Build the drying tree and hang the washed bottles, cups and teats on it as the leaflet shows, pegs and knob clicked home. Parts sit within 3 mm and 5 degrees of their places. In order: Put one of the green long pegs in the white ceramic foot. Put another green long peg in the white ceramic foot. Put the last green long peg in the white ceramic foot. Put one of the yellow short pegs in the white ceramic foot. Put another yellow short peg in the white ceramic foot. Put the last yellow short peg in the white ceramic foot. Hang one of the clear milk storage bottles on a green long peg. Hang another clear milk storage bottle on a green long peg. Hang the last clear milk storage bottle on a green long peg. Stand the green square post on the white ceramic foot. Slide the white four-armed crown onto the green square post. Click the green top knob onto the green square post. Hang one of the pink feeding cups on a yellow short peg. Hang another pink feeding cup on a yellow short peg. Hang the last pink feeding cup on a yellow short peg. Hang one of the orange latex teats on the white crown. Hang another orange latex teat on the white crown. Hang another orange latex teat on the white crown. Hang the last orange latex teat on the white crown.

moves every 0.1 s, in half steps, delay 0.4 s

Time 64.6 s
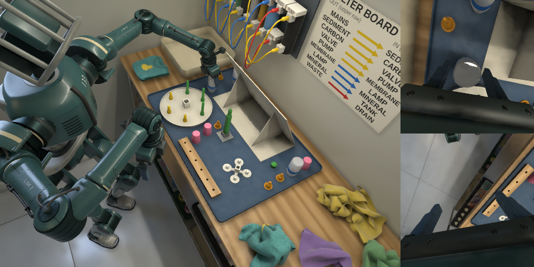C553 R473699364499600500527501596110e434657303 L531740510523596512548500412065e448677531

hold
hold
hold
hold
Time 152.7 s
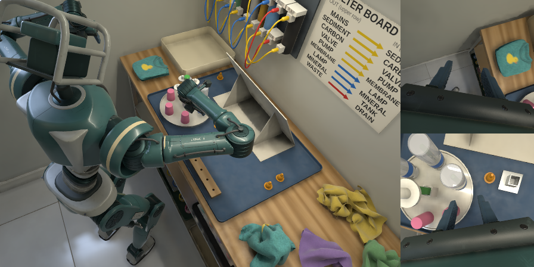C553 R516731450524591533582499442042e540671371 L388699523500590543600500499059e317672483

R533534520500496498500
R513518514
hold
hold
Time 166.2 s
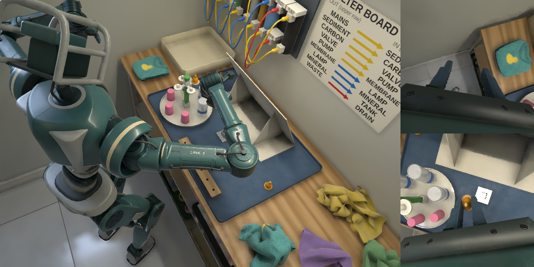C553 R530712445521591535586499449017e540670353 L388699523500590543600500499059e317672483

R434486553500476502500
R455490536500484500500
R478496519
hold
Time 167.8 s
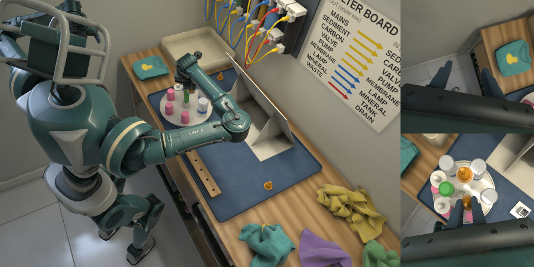C553 R503713468509591540598499480017e537668382 L388699523500590543600500499059e317672483

R500500500500500500504
R500500500500500500510
R500500500500500500504
R500500500500500500509
hold
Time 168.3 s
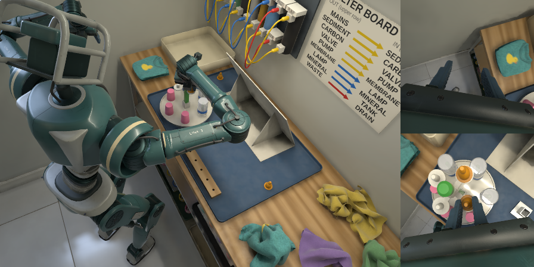C553 R503714468509591541598499480021e538669382 L388699523500590543600500499059e317672483

hold
hold
hold
hold
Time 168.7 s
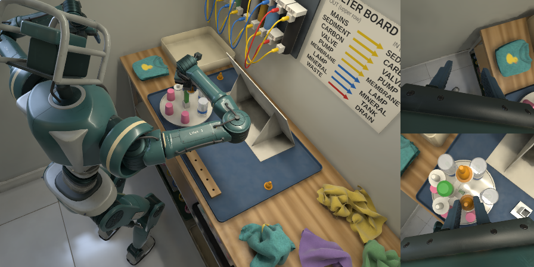C553 R503714468509591541598499480030e538669382 L388699523500590543600500499059e317672483

R500476500e498484500
R503454495e497472497
R521452475496506501500
R540468450494512501506
R557492431492518502500
R564514417491520504500
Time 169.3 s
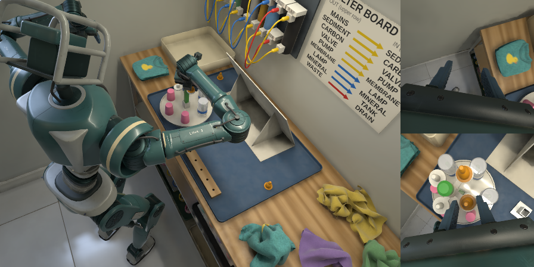C553 R503712468509591540598499480036e537667382 L388699523500590543600500499059e317672483

R567526414489520504500
R567528414489520504500
R567530414488522503500
R565528414491522504500
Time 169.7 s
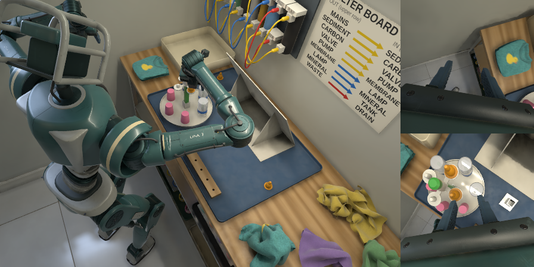C553 R511705458511592536596499472042e539664372 L388699523500590543600500499059e317672483

R565528412489522504500
R565528414489520504500
R566528416491520504500
R565528414491520506500
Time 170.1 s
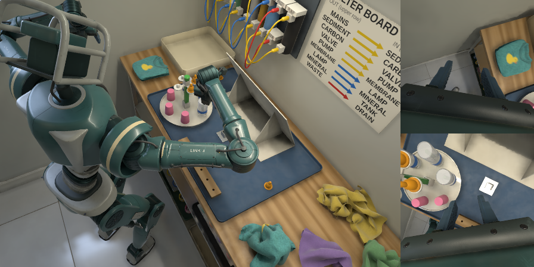C553 R525711439513595528591500458042e540669353 L388699523500590543600500499059e317672483

R565528414491520506500
R565528414491522506500
R563528415491522506500
R563528415491520506500
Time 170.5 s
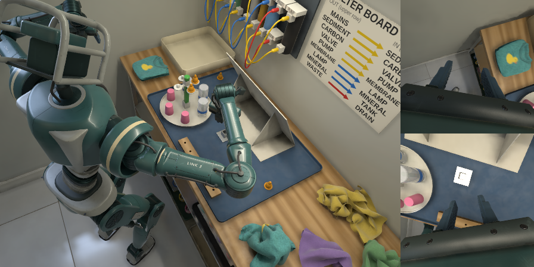C553 R539717420513597519583500444042e537673336 L388699523500590543600500499059e317672483

R565528414491520508500
R566530418491522508500
R569536424493522508500
R572542433493520508500
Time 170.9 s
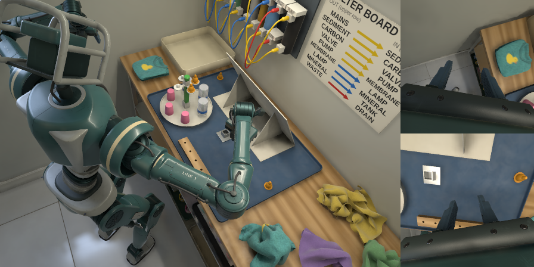C553 R553723402510599511573500432042e531675323 L388699523500590543600500499059e317672483

R573550448493520508500
R572554464493520506500
R557548481495514503500
R538536496497510503500
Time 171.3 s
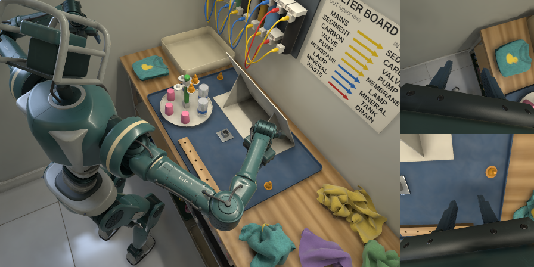C553 R567730384505600505561501421042e527675317 L388699523500590543600500499059e317672483

R519520502
hold
R502500500
hold
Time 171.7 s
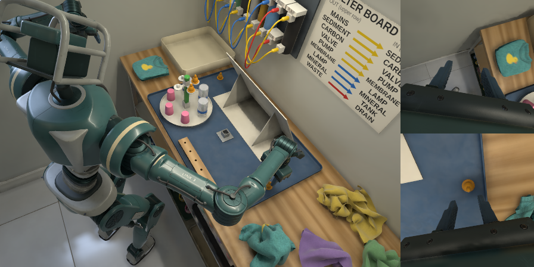C553 R582741375500600500550500413042e531676322 L388699523500590543600500499059e317672483

R500502500
R498522502
R498544502
R498552502
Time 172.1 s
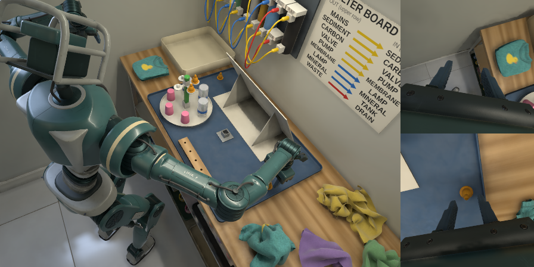C553 R584743375499600499548500412042e532677324 L388699523500590543600500499059e317672483

R498546500
R500528500
R500510500
hold
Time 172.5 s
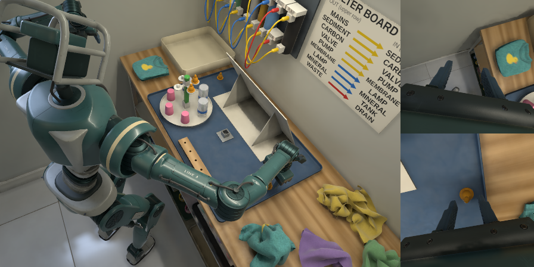C553 R584748376499600499548500412042e532678325 L388699523500590543600500499059e317672483

R500500500500500500473
R500500500
hold
hold
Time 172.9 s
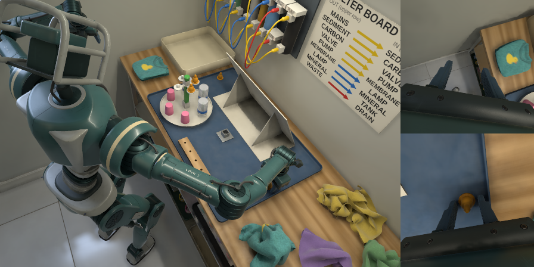C553 R584755376499600499548500412042e533679326 L388699523500590543600500499059e317672483

hold
hold
hold
hold
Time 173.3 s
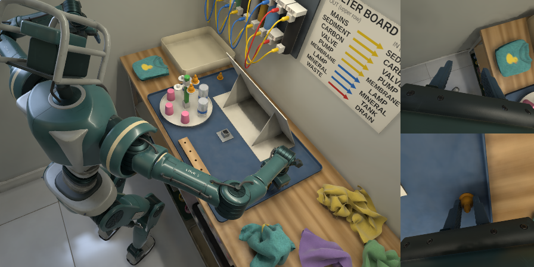C553 R584755376499600499548500412023e533679326 L388699523500590543600500499059e317672483

R498478500
R493456504502496500500
R474438514502492500500
R453432527500490500500
